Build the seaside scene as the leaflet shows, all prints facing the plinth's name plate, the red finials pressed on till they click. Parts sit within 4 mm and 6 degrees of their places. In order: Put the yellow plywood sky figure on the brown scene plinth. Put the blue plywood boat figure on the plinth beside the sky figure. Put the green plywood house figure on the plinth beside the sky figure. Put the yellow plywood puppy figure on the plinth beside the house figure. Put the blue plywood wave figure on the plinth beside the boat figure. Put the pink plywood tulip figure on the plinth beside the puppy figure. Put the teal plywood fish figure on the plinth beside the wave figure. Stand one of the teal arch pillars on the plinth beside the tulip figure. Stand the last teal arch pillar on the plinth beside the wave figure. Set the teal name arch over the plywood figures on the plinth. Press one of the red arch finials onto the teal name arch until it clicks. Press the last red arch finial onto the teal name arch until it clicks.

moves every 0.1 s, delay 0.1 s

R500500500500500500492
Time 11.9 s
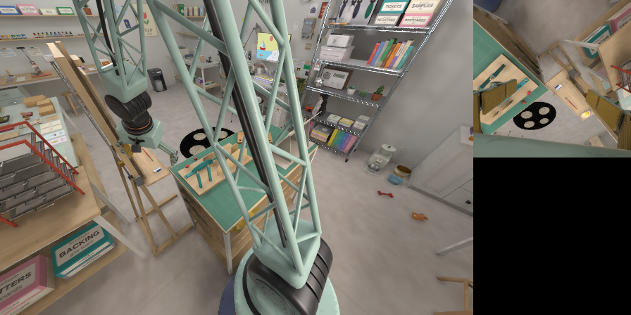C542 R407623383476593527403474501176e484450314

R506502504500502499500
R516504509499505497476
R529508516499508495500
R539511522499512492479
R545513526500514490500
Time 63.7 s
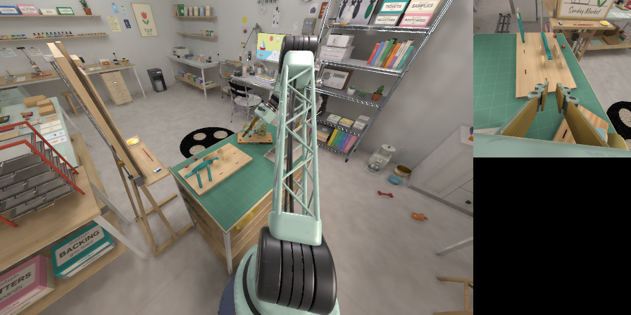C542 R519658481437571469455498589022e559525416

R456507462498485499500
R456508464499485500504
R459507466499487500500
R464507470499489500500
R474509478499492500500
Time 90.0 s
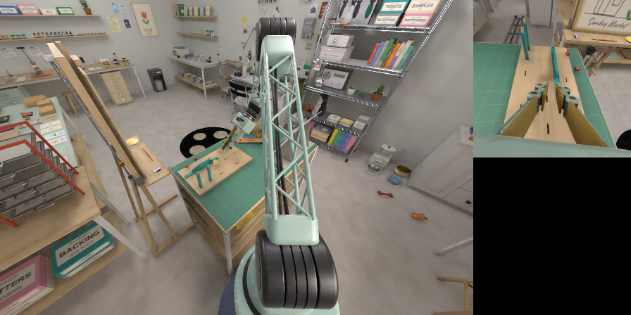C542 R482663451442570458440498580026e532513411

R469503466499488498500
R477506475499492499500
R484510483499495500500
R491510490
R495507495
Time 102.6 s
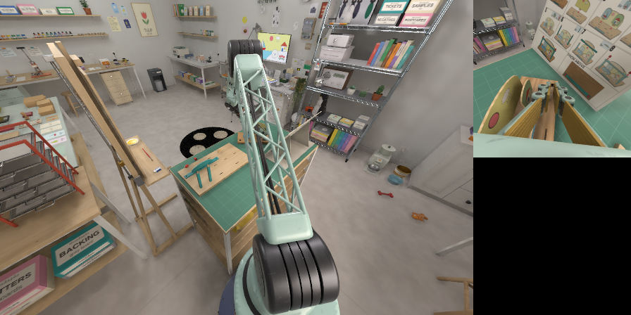C542 R556664505570571500499501400008e511527417

R451498478500488499505
R448503477499487499500
R449503477499487500507
R449503478499488501500
R449503477499488501509
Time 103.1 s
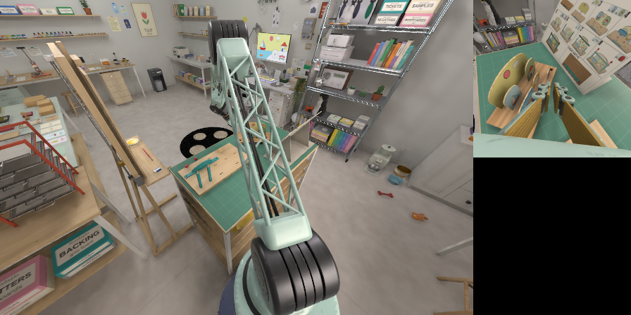C542 R530661493570570516522501402008e492512404

R448504477499487501500
R448503476499487501503
R449503477499487501500
R449503477498488500500
R449504477498488501500
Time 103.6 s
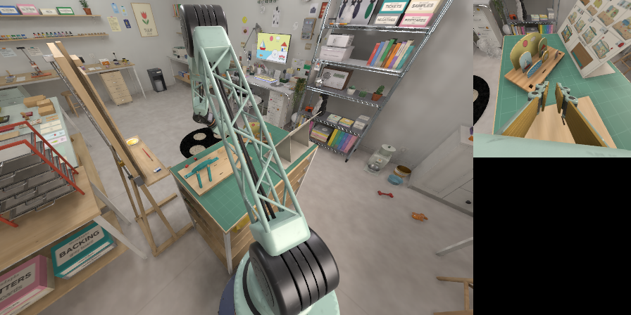C542 R506662483565570531542501409020e479506395

R448504477499487501504
R449503477499487501500
R452503478499488501500
R456504481499489501500
R467506486499491501500
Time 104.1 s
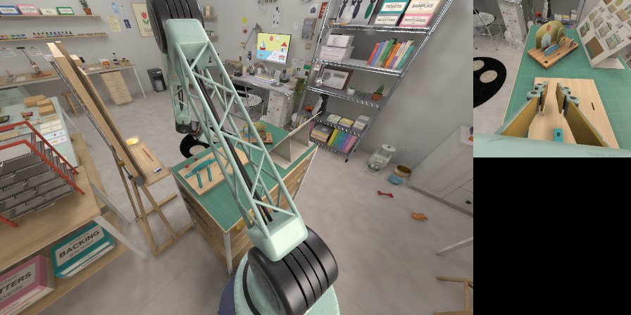C542 R480664471556570545562500422024e464502383

R480510493499494501500
R492512500499497501500
R499510502
R501506502
R502502502
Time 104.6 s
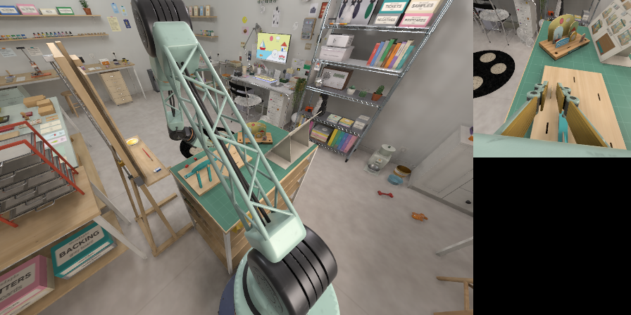C542 R470668467552570549569500428024e458504381

hold
hold
R500500500
hold
hold
R504509503
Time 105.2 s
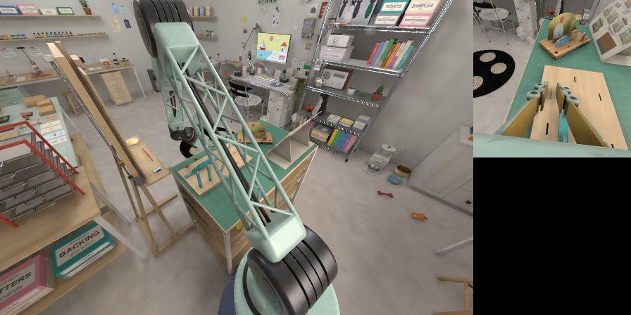C542 R471669468551570549569500428024e459504381

R508518507500500500490
R510521508
R508516507
R504507503
R501503501
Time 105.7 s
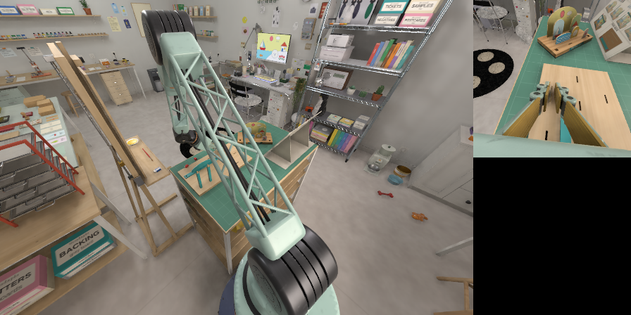C542 R474676471551570549569500428014e459510386

R500500499500499500500
R500500500500499500486
hold
hold
hold
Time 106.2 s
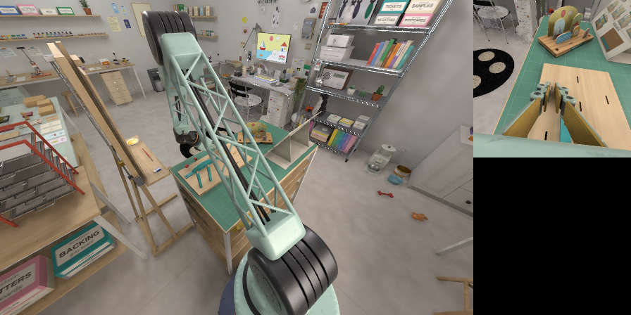C542 R474676471551570550570500428003e459510387

hold
hold
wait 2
R500488500
R501477501499499500500
R505475503496494501500
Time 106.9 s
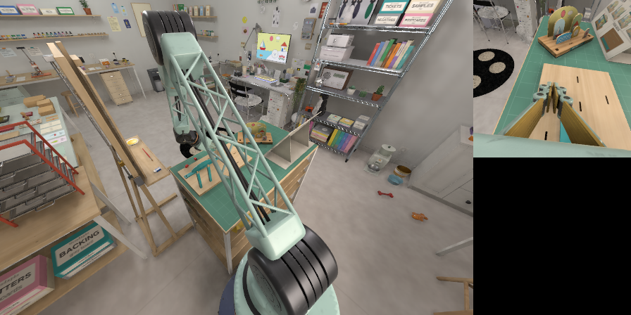C542 R474674471551570550570500429003e461507385

R510483506492489502500
R514492508490485502500
R515496508490483502500
R515499510490481503500
R516500509491481503500
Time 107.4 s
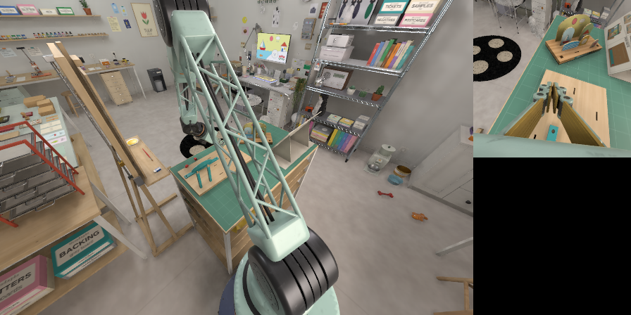C542 R479667474540577550583493444003e472498384

R516499509491481503500
R516500509492481503500
R516500509493481503500
R516499510494481504500
R517498511494481505500
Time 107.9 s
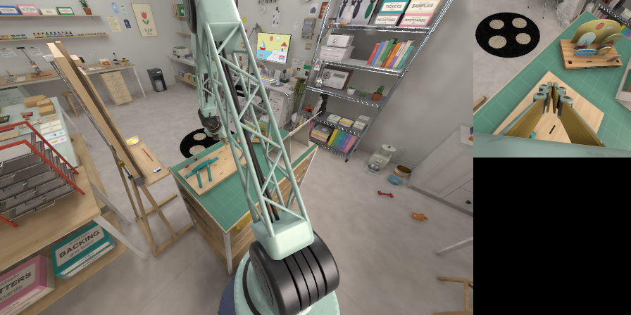C542 R488667479519586548597490480003e493490387

R520499512494483508500
R521500512495490512500
R521499512496497516500
R520498512496501517500
R519498513497501517500
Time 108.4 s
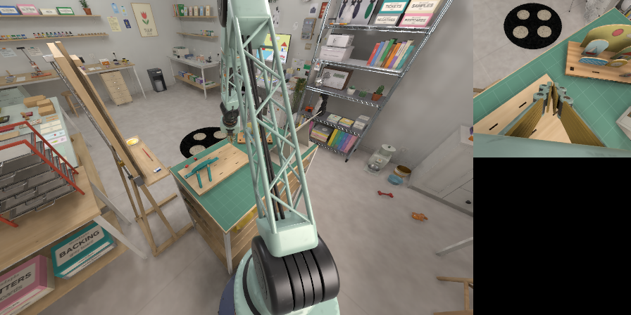C542 R498667484495591542600506498003e515489391

R519497515498496515500
R521498514499490513500
R520497513501485510500
R517499511503482507500
R515500510504480505500
